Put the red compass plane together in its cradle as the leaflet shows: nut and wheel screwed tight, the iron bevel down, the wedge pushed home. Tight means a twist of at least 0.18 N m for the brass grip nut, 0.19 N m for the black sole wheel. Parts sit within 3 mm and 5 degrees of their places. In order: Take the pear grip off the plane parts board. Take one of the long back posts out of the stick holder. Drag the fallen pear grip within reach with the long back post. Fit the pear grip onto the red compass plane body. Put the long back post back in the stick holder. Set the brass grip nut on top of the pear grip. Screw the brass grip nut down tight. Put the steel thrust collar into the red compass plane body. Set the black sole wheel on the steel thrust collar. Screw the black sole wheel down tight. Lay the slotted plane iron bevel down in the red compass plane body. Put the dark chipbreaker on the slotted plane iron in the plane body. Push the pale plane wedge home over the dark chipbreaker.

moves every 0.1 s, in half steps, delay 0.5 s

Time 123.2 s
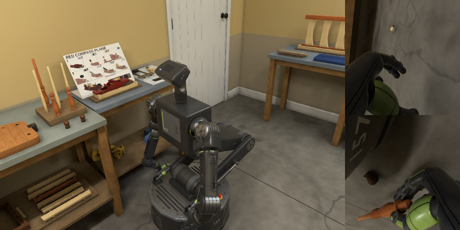C528 R486829643589510544491599495017t517526624i524557625m506557625r490543556l478541551e473731648 L529836453549587508485500599066t515494624i524413625m506413625r490460566l479461559e527726454

B457529431
B461527437
B466523446
Rt502527491m499488494 B472518456
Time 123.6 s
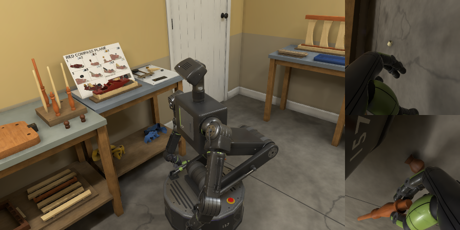C528 R524829646596511526490599497017t517526624i524557625m506557625r490543556l478541551e507731653 L530836451550587498504500600066t515494624i524413625m506413625r490460566l479461559e527726452

B479513468
B487508481
B495502492
B498494493
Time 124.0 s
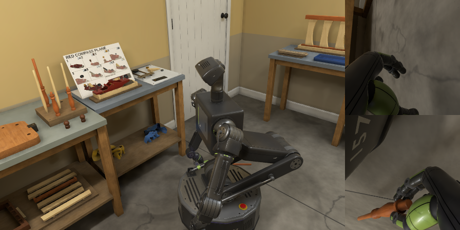C528 R565829641599511505489599500017t517526624i524557625m506557625r490543556l478541551e550731651 L530836449548587488525500597066t515494624i524413625m506413625r490460566l479461559e527726451

B496485485
B492476474
R502500501500500500500 B488468464
B485460455
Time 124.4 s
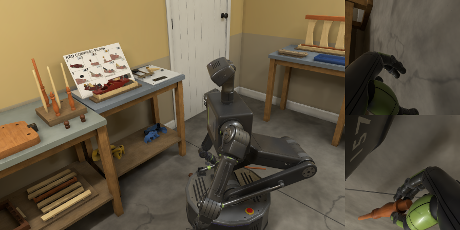C528 R584829635599511495489599501017t516526624i524557625m505557625r490543556l478541551e570731647 L530836448547587483535500594066t515494624i524413625m506413625r490460566l479461559e527726450

B482452447
L500498500 B479447441
B477442435
B475439431
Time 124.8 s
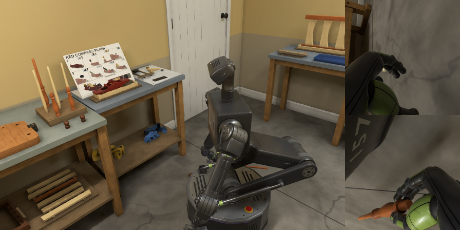C528 R590829640599511490490599501017t516526624i524557625m505557625r490543556l478541551e576732652 L526836456546587481539500592066t515494624i524413625m506413625r490460566l479461559e524726457

B474437429
B474437429
B475438430
B476440432
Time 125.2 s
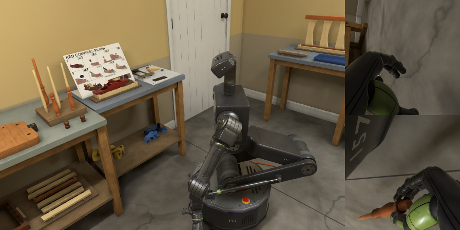C528 R610829656596511475490599503017t516526624i524557625m505557625r490543556l478541551e599731670 L519836483542587474553500585066t515494624i524413625m506413625r490460566l479461559e517726485

B478444436
B480449443
B482455450
B485462458
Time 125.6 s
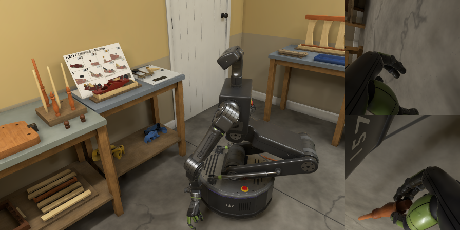C528 R642829672589511455491599505017t516526624i524557625m505557625r490543556l478541551e634731688 L516836522536587465569500572066t515494624i524413625m506413625r490460566l479461559e515726525

B489470467
Rt502527490 B493480477
B496489487
B501495495
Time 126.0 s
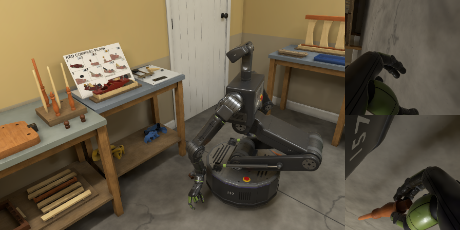C528 R673829680578511439492599507017t516526624i524557625m505557625r490543556l478541551e668731697 L521836558528587459582500557066t515494624i524413625m506413625r490460566l479461559e520726560

B508492496
B517484492
B526474488
B534466485
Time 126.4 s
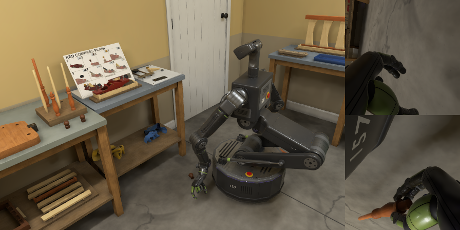C528 R691829682571511430492599508017t515526624i524557625m505557625r490543556l478541551e689731699 L526836577524587456588500548066t515494624i524413625m506413625r490460566l479461559e526726580

B539460482
B542457480
B543456480
B542457480
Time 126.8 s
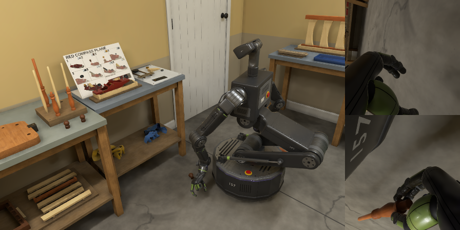C528 R691829685570511429493599508017t515526624i524557625m505557625r490543556l478541551e689731703 L525836583523587456589500546066t515494624i524413625m506413625r490460566l479461559e525726586

B540459481
B535464484
B528471487
B520480491
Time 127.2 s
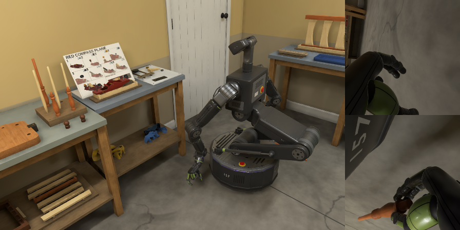C528 R691829705566511426493599508017t515526624i524557625m505557625r490543556l478541551e690731723 L520836612521587455591500542066t515494624i524413625m506413625r490460566l479461559e520726614

B510490495
hold
hold
hold
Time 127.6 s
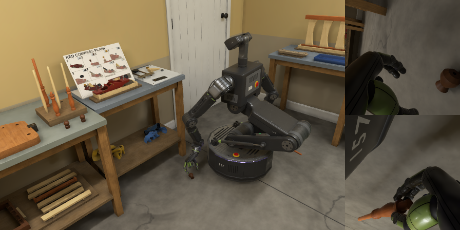C528 R692829727561511422494599508017t515526624i524557625m505557625r490543556l478541551e692731747 L516836645518587453593500536066t515494624i524413625m506413625r490460566l479461559e515726650

hold
hold
R500498500 L498510499t500495500i500505500m500505500
L498522496498498499500
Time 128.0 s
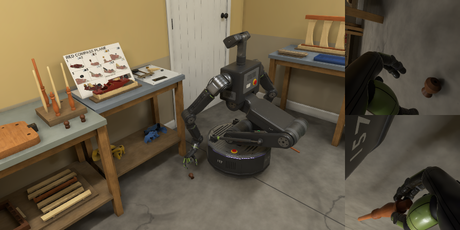C528 R693829732560511421494599509017t515526624i524557625m505557625r490543556l478541551e693731750 L515836652517587453594500535066t515494624i524413625m506413625r490460566l479461559e515726654

L496536495
L493546495498496499500t500494500i500503500m500503500
L495550494t500501500i500501500m500501500
L496550495497498500500t500500499
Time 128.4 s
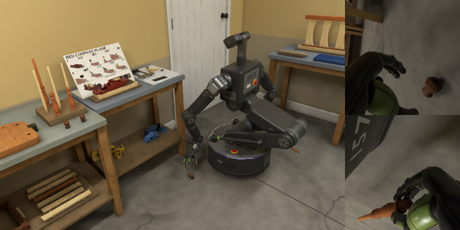C528 R693829732560511421494599509017t515526624i524557625m505557625r490543556l478541551e693731750 L515836651517587453594500535066t515494624i524413625m506413625r490460566l479461559e516726654

L498542499t500501500m500499500
Rt502527491i496484493 L500532500500500500500
L497524500
L500520500
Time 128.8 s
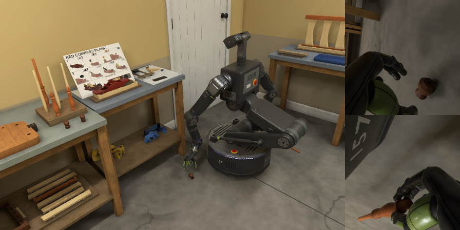C528 R693829732560511421494599509017t515526624i524557625m505557625r490543556l478541551e693731750 L514843650519586453593500537056t515489624i524418625m506418625r490460566l479461559e521731657

L500514500
L500508500
hold
hold
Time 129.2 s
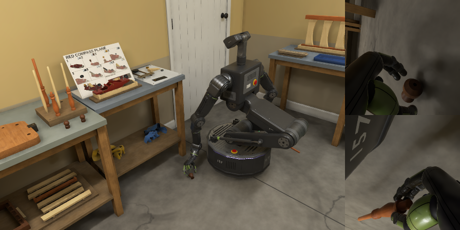C528 R693829732560511421494599509017t515526624i524557625m505557625r490543556l478541551e693731750 L514853650520585452593500538055t515489624i524418625m506418625r490460566l479461559e533738662

hold
L499500502t500497500i500502500m500502500
L498500503t501487499i500506500m500506499r500500498l500500499
Lt500495500i500502500m500502500r501500500l501500500
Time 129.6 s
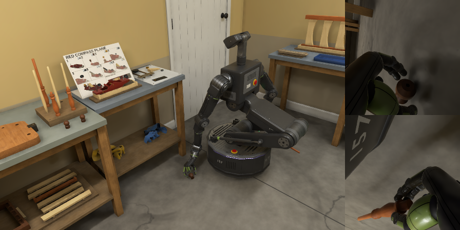C528 R693829732560511421494599509017t515526624i523557625m505557625r490543556l478541551e693731750 L514856649519585452593500537055t515488624i524418625m506418625r490460566l479461559e540741664

Lt501485498i499508499m500508498r500500498l500500499
Lt499503500i500501500m500501500r500500501l500500501
hold
Lt499508501i501497500
Lt500497500i500504500m500504500r500500501
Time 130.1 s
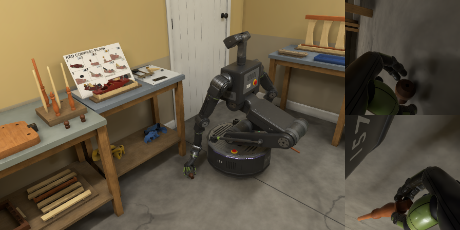C528 R693829732560511421494599509017t515526624i523557625m505557625r490543556l478541551e693731750 L513856650519586452593500537050t515485624i524420625m506420625r490460565l479461559e540742665

Lt500496500i500505500m500504500
Lt500495500m500504500
Lt500496500i500505500m500504500
Li500505500m500504500
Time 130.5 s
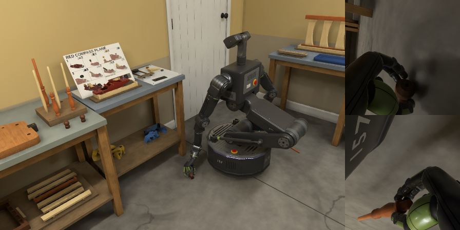C528 R693829732560511421494599509017t515526624i523557625m505557625r490543556l478541551e693731750 L513856650519586452593500537041t515480624i523424625m506424625r490460565l478461559e540742665

Lt500501500i500501500m500504500
Rt501527491 Lt500498500i500501500m501500500
Lt501490498i499504499m500502499r500500498l501500499
Lt501483496i499507498m500504498r500500497l501500497
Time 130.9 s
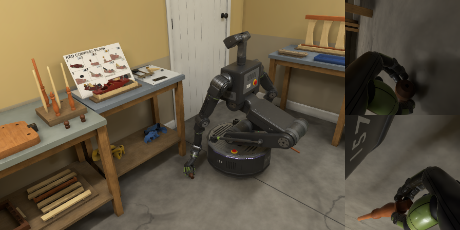C528 R693829732560511421494599509017t515526624i523557625m505557625r490543556l478541551e693731750 L513856650519586452593500537036t515479624i524428625m506427625r490460566l478461560e540742665

Lt502482496i499509498m499507498
Li499510498m500508498r500500497
Lr500500497l501500497
Lt501484496
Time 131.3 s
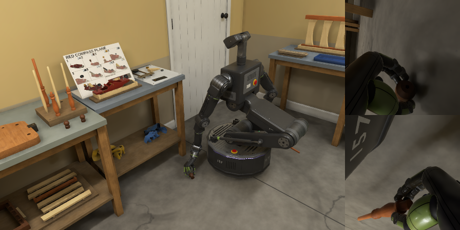C528 R693829732560511421494599509017t515526624i523557625m505557625r490543556l478541551e693731750 L513856650519586452593500537034t515479624i524430626m506430625r490460566l478461560e540742665

Lr500500497
Li499509498r500500497l500500498
hold
hold
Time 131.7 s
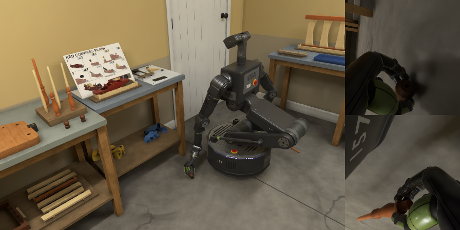C528 R693829732560511421494599509017t514526624i523557625m505557625r490543556l478541551e693731750 L513856650519586452593500537031t515476624i524430625m506430625r490460563l479461557e540742665

Lr500499498l500499498
hold
hold
L500494500r499499499l500499499
L500488500
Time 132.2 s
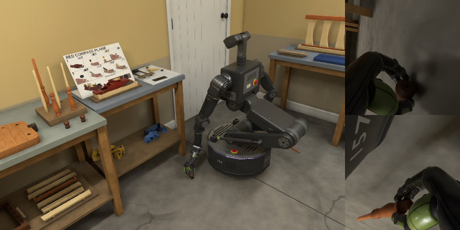C528 R693829732560511421494599509017t514526624i523557625m505557625r490543556l478541551e693731750 L513856650519586452593500537031t515476624i524430625m506430625r490460559l479461553e540742665

L499480502
L500472500t502484496r500498499l500499500
L498462499e440468481
L498458499
L498462499
Rt503527491 L500472500
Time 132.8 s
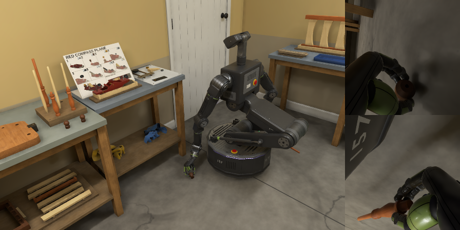C528 R693829732560511421494599509017t514526624i523557625m505557625r490543556l478541551e693731750 L513855650519586452593500537031t515476624i524430625m506430625r490459557l478459551e537740663

L500486500
hold
L500500500
hold
